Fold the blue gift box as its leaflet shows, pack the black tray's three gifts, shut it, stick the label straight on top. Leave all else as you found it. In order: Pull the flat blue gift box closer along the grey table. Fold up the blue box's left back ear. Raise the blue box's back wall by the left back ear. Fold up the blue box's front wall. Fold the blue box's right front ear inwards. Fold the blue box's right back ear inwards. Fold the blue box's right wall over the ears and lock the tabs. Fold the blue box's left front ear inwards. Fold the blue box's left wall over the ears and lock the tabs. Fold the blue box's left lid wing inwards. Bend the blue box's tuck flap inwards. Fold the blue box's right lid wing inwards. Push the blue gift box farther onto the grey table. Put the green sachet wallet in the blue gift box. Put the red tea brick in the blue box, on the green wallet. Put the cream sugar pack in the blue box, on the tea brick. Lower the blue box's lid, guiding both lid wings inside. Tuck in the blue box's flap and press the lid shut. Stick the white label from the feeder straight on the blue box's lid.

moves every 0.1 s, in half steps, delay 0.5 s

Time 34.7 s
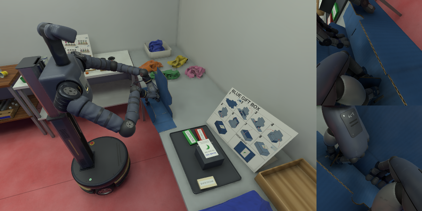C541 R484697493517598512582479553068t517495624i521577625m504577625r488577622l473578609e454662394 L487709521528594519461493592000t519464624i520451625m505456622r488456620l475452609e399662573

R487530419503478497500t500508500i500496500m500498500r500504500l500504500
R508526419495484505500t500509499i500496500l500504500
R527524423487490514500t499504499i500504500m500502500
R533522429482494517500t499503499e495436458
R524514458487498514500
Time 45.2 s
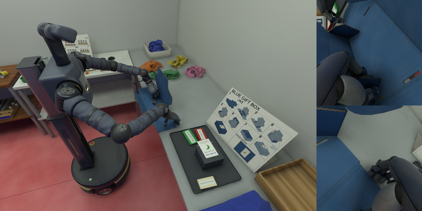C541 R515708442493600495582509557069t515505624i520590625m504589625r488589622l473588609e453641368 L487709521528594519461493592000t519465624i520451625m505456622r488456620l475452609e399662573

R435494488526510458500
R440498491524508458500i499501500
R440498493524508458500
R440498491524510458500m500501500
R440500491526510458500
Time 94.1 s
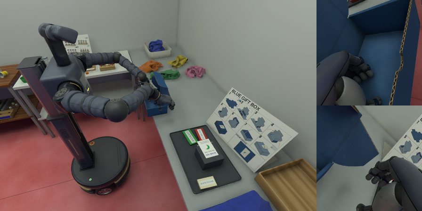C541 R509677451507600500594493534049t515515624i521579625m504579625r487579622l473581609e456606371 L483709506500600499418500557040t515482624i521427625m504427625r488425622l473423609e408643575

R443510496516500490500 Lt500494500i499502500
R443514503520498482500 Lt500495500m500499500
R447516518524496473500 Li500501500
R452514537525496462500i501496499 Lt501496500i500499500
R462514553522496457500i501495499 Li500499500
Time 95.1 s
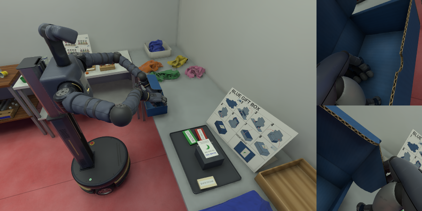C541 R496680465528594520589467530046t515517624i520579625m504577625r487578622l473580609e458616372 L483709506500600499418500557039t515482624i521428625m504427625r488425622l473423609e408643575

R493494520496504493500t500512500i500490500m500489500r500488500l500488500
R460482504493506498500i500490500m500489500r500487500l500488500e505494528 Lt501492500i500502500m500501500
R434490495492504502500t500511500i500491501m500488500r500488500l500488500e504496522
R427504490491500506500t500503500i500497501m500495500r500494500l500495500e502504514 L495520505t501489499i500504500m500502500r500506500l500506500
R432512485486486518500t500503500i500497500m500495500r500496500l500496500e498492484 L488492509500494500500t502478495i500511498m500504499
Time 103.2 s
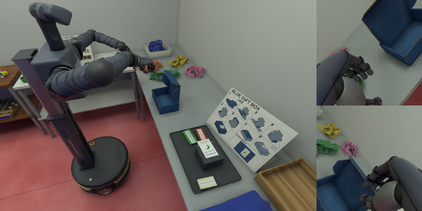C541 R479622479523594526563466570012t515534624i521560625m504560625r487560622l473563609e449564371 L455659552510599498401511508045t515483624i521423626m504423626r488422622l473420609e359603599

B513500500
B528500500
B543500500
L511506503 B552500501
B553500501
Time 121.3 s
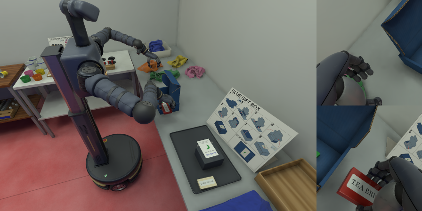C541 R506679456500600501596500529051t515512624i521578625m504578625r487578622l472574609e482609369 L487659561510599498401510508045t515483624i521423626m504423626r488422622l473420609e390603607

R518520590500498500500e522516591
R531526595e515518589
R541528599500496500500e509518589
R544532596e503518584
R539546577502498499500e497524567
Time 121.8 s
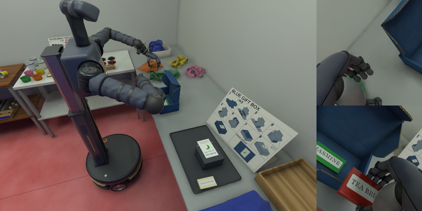C541 R494678475500600500597500525051t515512624i521578625m504578625r487578622l472574609e491615389 L487658561510599498401510508045t515483624i521423626m504423626r488422622l473420609e390603607

R532560551502498499500e492528548
R523572525
R517574508
R508562500
R504542499t500516498i500492499m500495499
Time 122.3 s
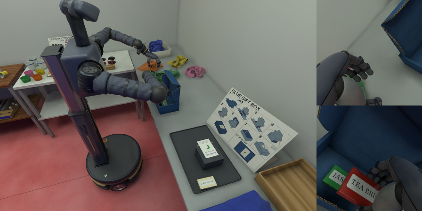C541 R503686500499600499596501527051t515512624i521578625m504578625r487578622l472574609e495619413 L487659561510599498401510508045t515483624i521423626m504423626r488422622l473420609e390603607

R501520498t500505500i500497500m500498500r500499500
R499506498t500499500i500501500m500501500r500501500l500501500
Rt500498500i500502500m500502500r500502500l500503500
Rt500497500i500504500m500504500r500504500l500504500
Rt500496500i500504500m500505500r500505500l500505500
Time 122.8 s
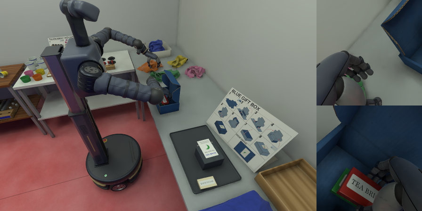C541 R507703505499600500596501528051t515512624i521578625m504578625r487578622l472574609e492628421 L487658561510599498401510508045t515483624i521423626m504423626r488422622l473420609e390603607

Rt500494500i500507500m500507500r500508500l500513500
Rt500497500
hold
Rl500502499
hold
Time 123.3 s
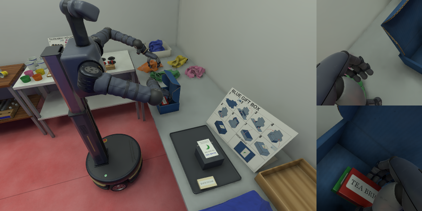C541 R507705505500600500596500528057t515509625i522581625m504581625r487581622l472577609e491630421 L487658561510599498401510508045t515483624i521423626m504423626r488422622l473420609e390603607

hold
R496460499e509476496
R490422494i499499500l500503499e518454489
R485408481500508500500t500501500i499500500
R480418462502518499500
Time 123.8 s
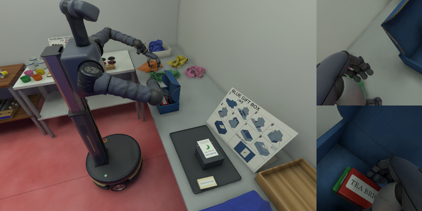C541 R507705505500600500596500528067t515505625i522587625m504587625r487588622l473589609e491630421 L487658561510599498401510508045t515483624i521423626m504423626r488422622l473420609e390603607

R474438432502532501500
R473458406505544503500e499492442
R472470394505550503500e495498435
R476472393505552503500e491502434
R482476393503548503500e486504429
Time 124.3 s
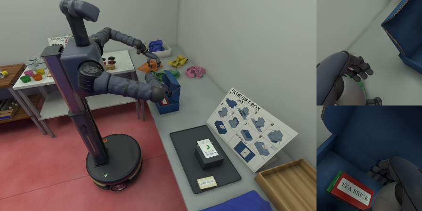C541 R505690502500600501597500524067t515506625i521587625m504587625r487588622l473588610e494623419 L487659561510599498401510508045t515483624i521423626m504423626r488422622l473420609e390603607

R492480392502544501500e482498424
R504486391502538499500e478490417
R515490393501532498500
R526494396499526496500
R535500398498522494500
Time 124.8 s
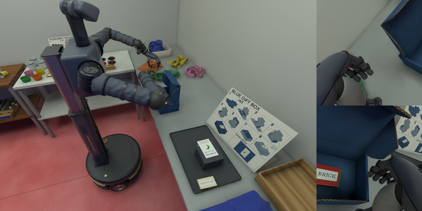C541 R498679478500600506599501483066t515506625i521587625m504587625r487588622l473588609e493621403 L487658561510599498401510508045t515483624i521423626m504423626r488422622l473420609e390603607

R543502398498520494500e456474410
R547502397498518494500e451470418
R547502397498516494500e447474425
R547502397500516492500e444474430
R550502398500516492500
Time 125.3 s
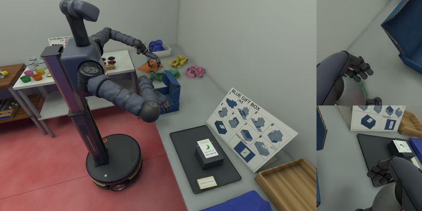C541 R502676450504600507589500455066t515506625i521587625m504587625r487588622l473588609e487619381 L487658561510599498401510508045t515483624i521423626m504423626r488422622l473420609e390603607

R550502398500516492500
R548504398498516494500
R548506398501518496500
R550508400501520496500
R550512400503520495500
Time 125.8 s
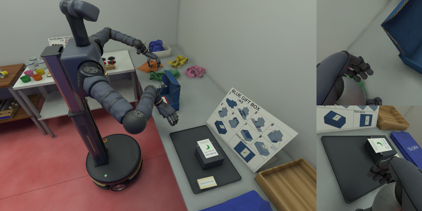C541 R515677422511599506581494441066t515506625i521587625m504587625r487588622l473588609e473612359 L487658561510599498401510508045t515483624i521423626m504423626r488422622l473420609e390603607

R553514401503522497500
R553514401503524497500e490490492
R553516403503524497500
R555518401506524498500
R553520401506524500500
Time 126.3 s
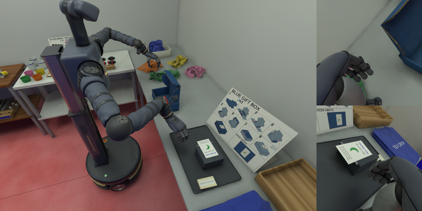C541 R529678395516599504570491429066t515506625i521587625m504587625r487588622l473588609e461608348 L487658561510599498401510508045t515483624i521423626m504423626r488422622l473420609e390603607

R553518403506524498500
R553518403504526499500
R553520403504526499500
R556520405506524498500e541514531
R551518412506522498500
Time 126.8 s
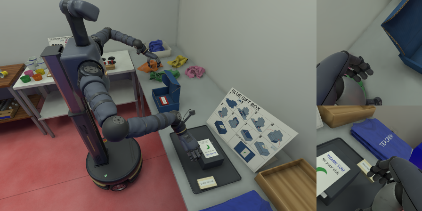C541 R543683369518598505553495415066t515506625i521587625m504587625r487588622l473588609e458607346 L487658561510599498401510508045t515483624i521423626m504423626r488422622l473420609e390603607

R533508444502516499500
hold
hold
hold
hold
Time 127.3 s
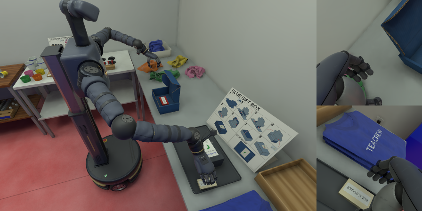C541 R558688343520598506532500405066t515506625i521587625m504587625r487588622l473588609e464610351 L487658561510599498401510508045t515483624i521423626m504423626r488422622l473420609e390603607

R502502501 L500500500
R501502502495484503500t500491500i500509500m500509500r500509500l499507497
R499500504484460510500t500483499i500515500m500517500r500514500l499513495
R498498507477442514500t500483499i500514500m500517500r500517500
R498498509473436515500
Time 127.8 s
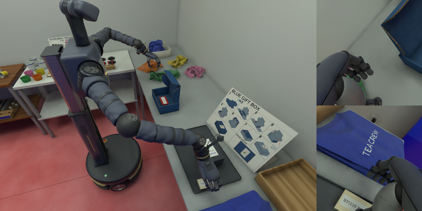C541 R560689338520598506528500404066t515506625i521587625m504587625r487588622l473588609e468612355 L487658561510599498401510508045t515483624i521423626m504423626r488422622l473420609e390603607

R498500509473434515500i500504499l499507496
R498502509473434515500
R498502507473436515500
R496500509475436515500e491484490
R496500509475436517500e492484492
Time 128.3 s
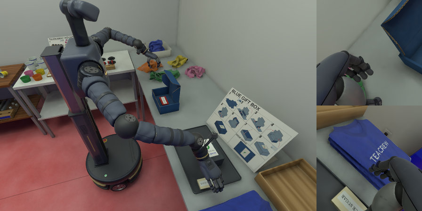C541 R560689339512599498556492418096t515490624i521603625m504604626r487604622l473598605e467611353 L487658561510599498401510508045t515483624i521423626m504423626r488422622l473420609e390603607

R496500509474436517500 L500500500
R496502509473436515500
R496500507475434515500
R495500505480448511500
R499498502489476505500
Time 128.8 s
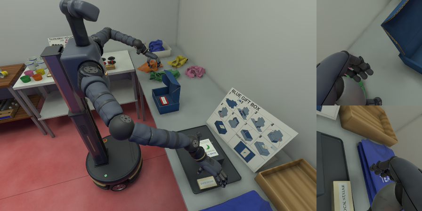C541 R559689340504597478594488467096t515488623i521605624m504606626r487607622l473601604e463609350 L487658561510599498401510508045t515483624i521423626m504423626r488422622l473420609e390603607

hold
hold
R500500500
hold
hold
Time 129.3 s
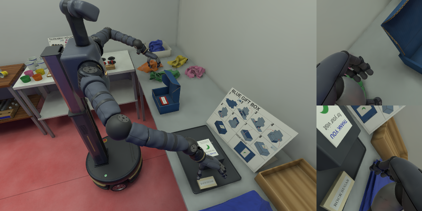C541 R558689342509591460598499520096t515488623i521605624m504606626r487607622l473601604e461606348 L487658561510599498401510508045t515483624i521423626m504423626r488422622l473420609e390603607

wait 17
R498526501
R497552503
R497562503
R500556500
R500550500
R498544501t500510502i500496501m500496500r500496500l500496502
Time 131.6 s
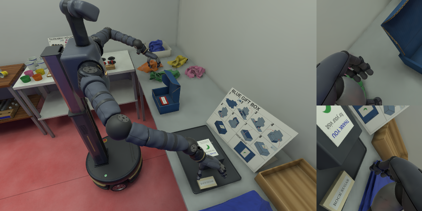C541 R558689342509591460598499520096t515488623i521605624m504606626r487607622l473602604e461606348 L487658561510599498401510508045t515483624i521423626m504423626r488422622l473420609e390603607

R498532501i500488501m500488500r500488500l500495503
R500518500t500509501l500495503
Rt500505500i500496500m500496500r500496500l500497501
R500502500t500502501i500502500r500497500
Rt500511502i500498501m500499500
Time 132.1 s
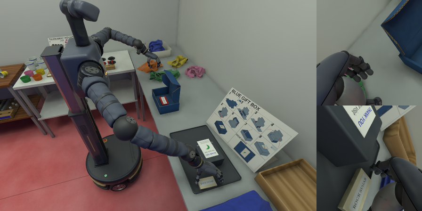C541 R558704342509591460598500520096t515488623i521605624m504606626r487607622l472602604e465613352 L487658561510599498401510508045t515483624i521423626m504423626r488422622l473420609e390603607

Rt501520502i500491502m500495500
Rt501526501i500487502m501492500
Rt501524501
R501500502r500499500
R501498502501500502500t501522501m500491500
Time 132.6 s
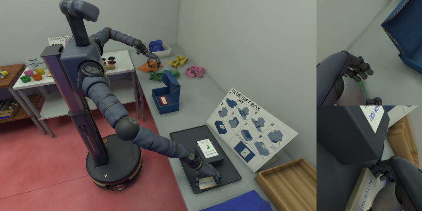C541 R558708342509591460598500520088t515495624i521598626m504598625r487595622l474592608e466616354 L487658561510599498401510508045t515483624i521423626m504423626r488422622l473420609e390603607

R501490502
R500474500
R500446500
R499428496t501522501i499485502m501497500e479458476
R498448499
R498480501
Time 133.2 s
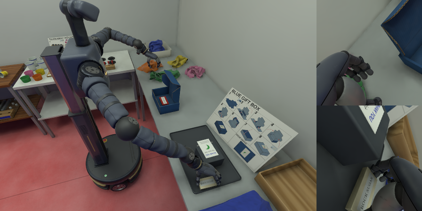C541 R558708342508591460598500520085t515498625i521598626m504598625r487593622l474591608e466615354 L487658561510599498401510508045t515483624i521423626m504423626r488422622l473420609e390603607

hold
hold
hold
hold
hold
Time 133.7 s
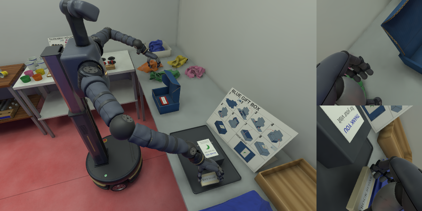C541 R558695342508591460598500520082t515499625i522599626m504594625r487593622l474591608e463608350 L487658561510599498401510508045t515483624i521423626m504423626r488422622l473420609e390603607

hold
R502500501
hold
hold
Rt502521501i497485502
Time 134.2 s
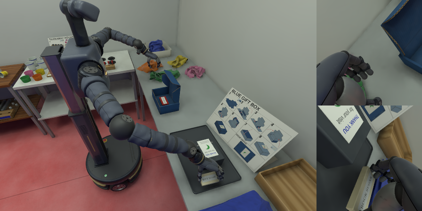C541 R558695342508591460598500520082t515499625i522599626m504594625r487593622l474591608e463608350 L487658561510599498401510508045t515483624i521423626m504423626r488422622l473420609e390603607

R487480506500498500500
R466450519499494498500
R449436540501484498500
R443448565503472497500
R446462585503462497500
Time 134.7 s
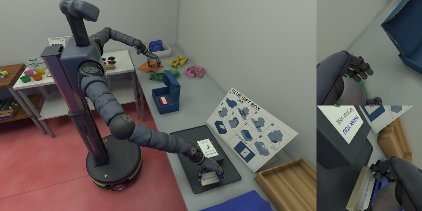C541 R558695342508591460598500520082t515499625i522599626m504594625r487593622l474592608e463608350 L487658561510599498401510508045t515483624i521423626m504423626r488422622l473420609e390603607

R448472592503456497500
R448474594503454497500
R445476591503456495500
R446478593503458497500
R446482593503460497500
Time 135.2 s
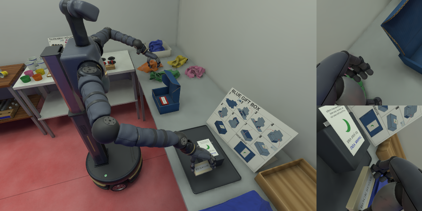C541 R548684353516591463594498535082t516499625i521599626m503594625r487593622l474592608e452603342 L487658561510599498401510508045t515483624i521423626m504423626r488422622l473420609e390603607

R449486596503462497500t500521501i499484502l499502499
R449490596504464499500
R451494596504466499500
R451496596504468499500
R449498596504468499500
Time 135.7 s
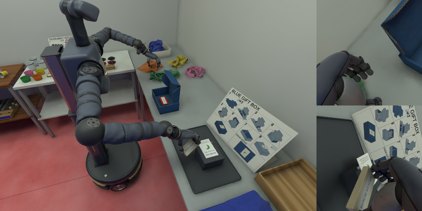C541 R534677378532591474573494568082t516499625i521599626m503594625r487593622l474592608e440600338 L487658561510599498401510508045t515483624i521423626m504423626r488422622l473420609e390603607

R449498598504468499500
R453500597504470499500
R458500598504472499500
R462502599502472499500e553514521
R466506600500472500500e563512527
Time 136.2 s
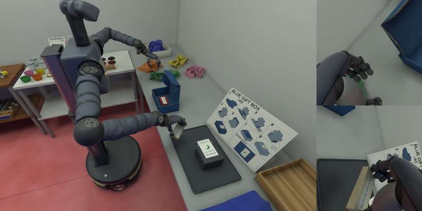C541 R521675403540591488548490587082t516499625i521599626m504594625r487593622l473591609e439600337 L487658561510599498401510508045t515483624i521423626m504423626r488422622l473420609e390603607

R473508600500474500500t500520501
R479510603498476501500
R486512605496478501500
R491516606496480499500
R495518605496480499500
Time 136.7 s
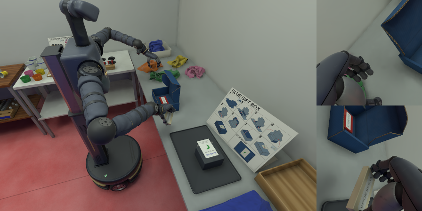C541 R510675430542591501523488597082t516499625i521599626m504594625r487593622l473591609e448603341 L487658561510599498401510508045t515483624i521423626m504423626r488422622l473420609e390603607

R497516606496480499500e579520587
R497516606494480500500e575514596
R497518606494480500500e568510600
R497518606496480499500
R497518606496480499500
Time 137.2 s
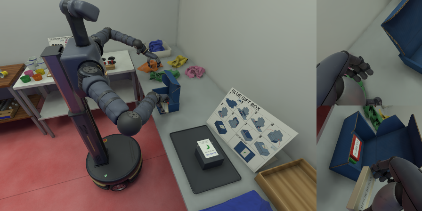C541 R506679458542591507502491600082t515499625i521599626m504594625r487593622l473591609e469609355 L487658561510599498401510508045t515483624i521423626m504423626r488422622l473420609e390603607

R498520602496480499500
R500526593496482499500
R505540567496488501500
R511560534498494501500
R511564510
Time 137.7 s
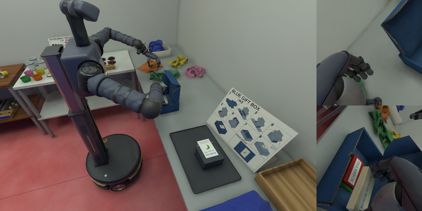C541 R505684487540591510483497599082t515499625i521599626m504594625r487593622l473591608e488613380 L487659561510599498401510508045t515483624i521423626m504423626r488422622l473420609e390603607

R506548498
R504526499t500510501i499492501m501498500l500502500
R502512499t500501500i499500500m500500501l500500501
Rt500499500i500502500m500502501r500502500l500501500
R502506499t500498500m500503500r500503500l500502499
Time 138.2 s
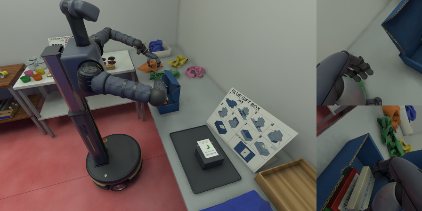C541 R506695505539592510472501596082t515499625i521599626m504594625r487593622l473591608e495616404 L487659561510599498401510508045t515483624i521423626m504423626r488422622l473420609e390603607

Rt500497500i500502500m500505500r500505500l500504499
R501506498t500495499i500504499m501511500r500510500l500508496
Rt500494499m501511501r500508500l499510495
Rr500506500l499507496
R499498498m500501500l498506497
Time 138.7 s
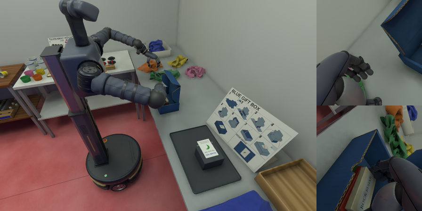C541 R506699505539591512472499596086t515497625i521601625m503594625r487594622l473592608e494621405 L486658561510599498401511508045t515483624i521423626m504423626r488422622l473420609e390603607

hold
Rm500498500
hold
hold
R495462497e506472492
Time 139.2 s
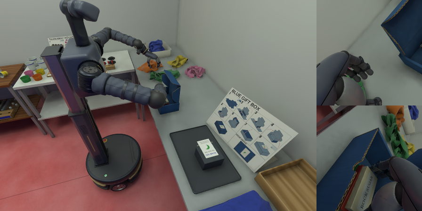C541 R507700505539591511472500596096t515490624i521604625m504607626r487604622l473600604e494621405 L487658561510599498401510508045t515483624i521423626m504423626r488422622l473420609e390603607

R488424495502502499500t500507501i500496501m500496500r500497499l500496502e508452477
R481402484507516504500t500514501i500488501m500488500r500489499l500490505e498470455
R476404473512532507500t500514501r500489500l500490505e488496437 L499492498499502498500t500504500i500497500m500496500r500497500l500497500
R478404462517544510500t500511500i500492499m500488500r500488500l500488503e478514431 L508456492496518491500t500512500i500488500m500488500r500488500l500491500
R479404458520554513500t500510500i500493499m500488500r500487500l500489501e474518434 L515418486491534482500t500516500i500485500m500484500r500484500l500488499
R482406455522558513500t500510500i500490500m500488500r500488500l500494500e475516443 L519400485488542476500
R486408454522556513500t500504500i500489500m500495500r500495500l500497500e479506452 L519400487488544476500l500494498
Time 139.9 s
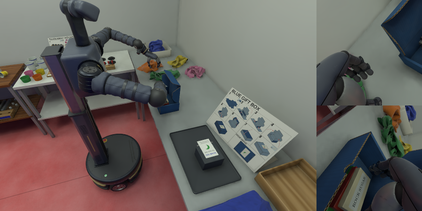C541 R506692504539591511473500596096t515491624i521603625m504604625r487604622l472601604e495616403 L487659561510599498401510508045t515483624i521423626m504423626r488422622l473420609e390603607

R498412455524552514500t500502500i500496500m500495500r500496500e480500454 L520398489488542476500
R514418453527548516500t500498500i500501500m500499500e479490450 L521402486487542474500
R537426451531542515500t500505499i500499499m500497499 L528420480483534467500
R553434451533538514500t500502500i500497500m500498500 L533448477480522462500
R561454455531534515500t500506500i500496500m500497500 L535488476479510458500
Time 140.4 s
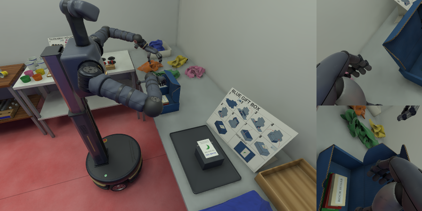C541 R500667495535593511514483598060t515510625i521586626m504584626r487584622l472583609e489618386 L490644558520597489406522527074t515498624i521409626m504408626r488407622l473409609e386600607

R564476460529532515500t499500500i500499500m500499500 L537524476479502458500
R565502471527530516500t500499500 L535558476483502465500
R567524478523530515500m500501500 L532580479489506474500
R572544481521532515500t500499500 L529592478492510477500
R576560482521534517500e494534508 L529598476492512477500
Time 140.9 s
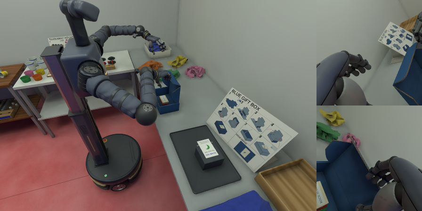C541 R506645482529593523555465576051t515515624i521580625m504580625r487580622l473582609e483616372 L497621553539586468429550549078t515500624i521407626m504407626r488406622l472405607e388600607

R573566485519534518500 L528598474492512477500e526640441
R564564491517530516500 L528592472495510481500e526636427
R545556505511522511500 L525578471496506486500e522608428
R520546522 L521556470498504494500e521570445
R503530526 L514532476e516538467
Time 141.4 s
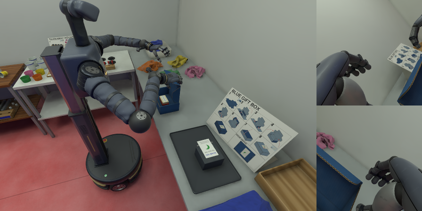C541 R523647475524590536579460547050t515514625i521579625m504579625r487580622l473582609e477620366 L507635547559566454450575544078t515500624i521407626m504407626r488406622l472405607e393620604

L507512488
L501502496
hold
hold
hold
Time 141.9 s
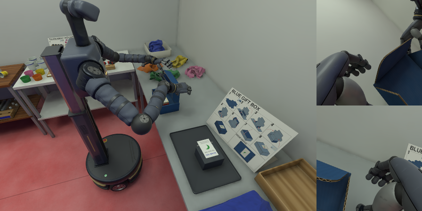C541 R537663475522588543591466523050t515514625i521579625m504579625r487580622l473582609e478629372 L514656539564555446465583543078t515500624i521407626m504407626r488406622l472405607e399650588

R496500507 L504502491
R494500516 L507504480
R493500520502502499500 L510506475e509518481
R494500518 L508508477e509520479
R492500519 L506512484
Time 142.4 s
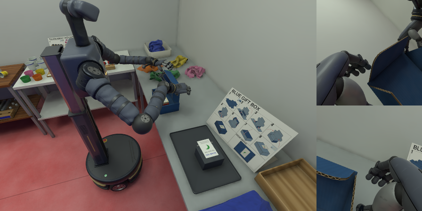C541 R537664477522588542591466523050t515514625i521579625m504579625r487580622l473582609e478631374 L515658537564555446465583543078t515500624i521407626m504407626r488406622l472405607e400652586

R490500517 L499516490t501499501m500501500r500501500
R480506509 L479516491498510499500
R468512498 L460514488495520497500t501498501i500499500m500500499r500503500l500502501
R464516489 L448516485493526498500t501493500i500502500m500501500r500505500l500504502
R464520489t502500500 L448522483493528498500t501491500i500503500
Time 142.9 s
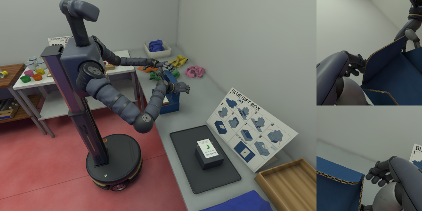C541 R536664481523588543591466522050t514514625i521579625m504579625r487580622l473582609e479633377 L517659532564555446465583543078t514500624i521407626m504407626r488406622l472405607e402654583

R467524492 L450528484495528497500t501493500i500504500
R469528492 L455532487498530499500i500507501m500502500r500502500l500502501e502500499
R473530493 L458538488498530501500t501496500i500506501m500503500r500502500l500502501
R476532494e487510491 L460538490503530503500i500508501
R476534496 L461530494526524512500
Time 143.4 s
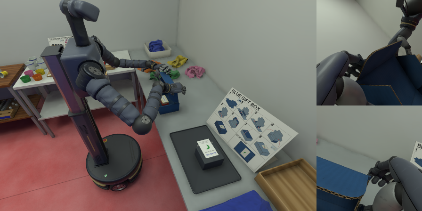C541 R529667481523588543591466522050t514514625i521579625m504579625r487580622l473582609e477635376 L508664529556552436473585545076t514498625i521406625m504407625r488410622l472408608e400657581

R480534495 L462516498553516521500i500505500m500502500
R485532491 L462508498574508530500t500501500i499500500m501500500
R492528484 L462510498577500533500i500498500m500499500
R496514470 L465526499554496523500t500502500i500496500m500498500r500499500l500499500e503432545
R497502457 L470542497523498510500i500498500
